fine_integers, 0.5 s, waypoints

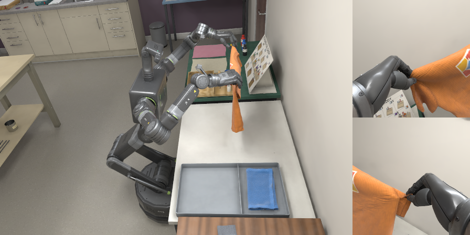R 555 -201 494, 46 44 -77, 80 18 58, 0, tips 14 42 124, 22 51 126, 2 48 126, -13 47 122, -28 49 109. L 531 180 494, 55 -21 -81, -82 6 -58, 0, tips 15 -38 125, 22 -51 126, 5 -48 126, -13 -47 121, -27 -49 110. Base. Camera 576 -1492 1305, -21 76 -61, 98 17 -13
55518,-20128,49367,16569,23124,10108,0,1372,4175,12421,2160,5051,12574,203,4757,12578,-1252,4713,12171,-2789,4884,10875,53081,18024,49365,-18048,20574,-7908,0,1544,-3841,12473,2163,-5079,12582,505,-4810,12601,-1263,-4663,12121,-2722,-4889,10964,0,0,0

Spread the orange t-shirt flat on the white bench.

55634,-19974,49370,16511,23211,10131,0,1969,7611,10566,1870,2950,11560,544,3720,11967,-1249,4785,12170,-2776,4925,10873,53235,18199,49290,-18115,20721,-7953,0,1931,-7424,10535,1859,-3038,11574,475,-3631,11952,-1260,-4646,12112,-2714,-4886,10964,-732,-152,-425
